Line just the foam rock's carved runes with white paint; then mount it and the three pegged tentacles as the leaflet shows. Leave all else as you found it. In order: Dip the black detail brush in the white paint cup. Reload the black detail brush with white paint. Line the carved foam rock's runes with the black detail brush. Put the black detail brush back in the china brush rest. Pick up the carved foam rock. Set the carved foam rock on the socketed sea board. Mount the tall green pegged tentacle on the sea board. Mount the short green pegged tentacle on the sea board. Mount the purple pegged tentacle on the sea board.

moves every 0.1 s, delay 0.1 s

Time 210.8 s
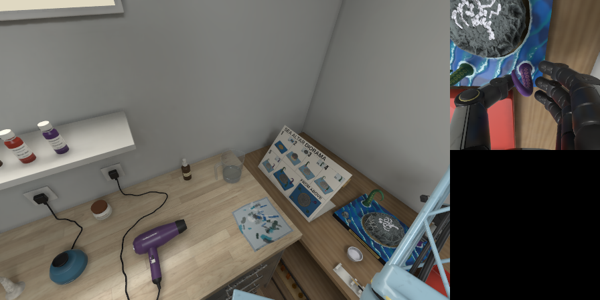C542 R706696343503600501589497545034t500471676i530530678m500528678r470530678e622549315

R497450498
R492452495r500499500
R483459488
R476467482
R475478481
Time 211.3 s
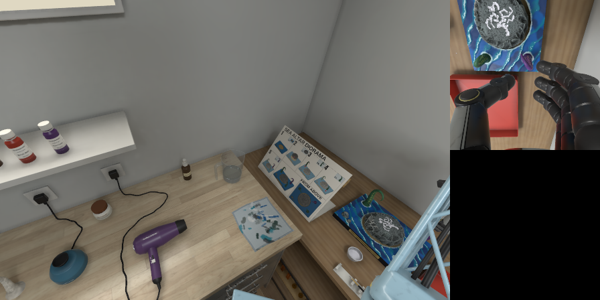C542 R704673341503600502589496545033t500471676i530527678m500527678r470528678e611536307

R478486484
R487495491
R495498497
hold
hold
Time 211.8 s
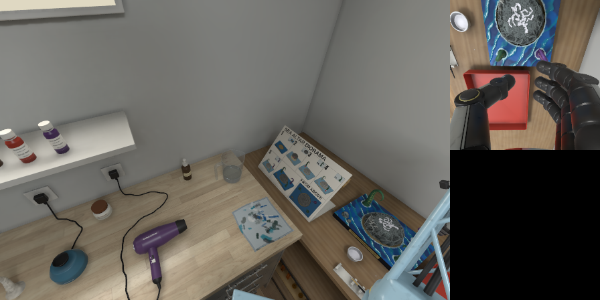C542 R694664334503600502589496545033t500471676i530527678m500527678r470527678e603528301

hold
hold
hold
hold
hold
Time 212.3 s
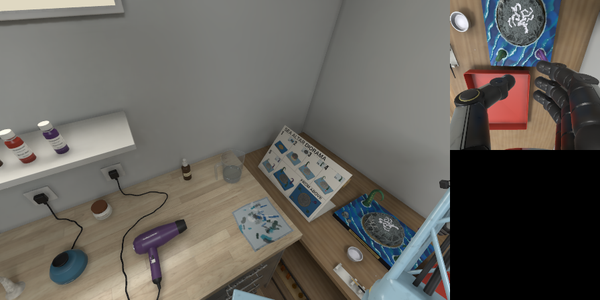C542 R694665334503600501589497545033t500471676i530527678m500527678r470527678e603528301

hold
hold
hold
hold
hold
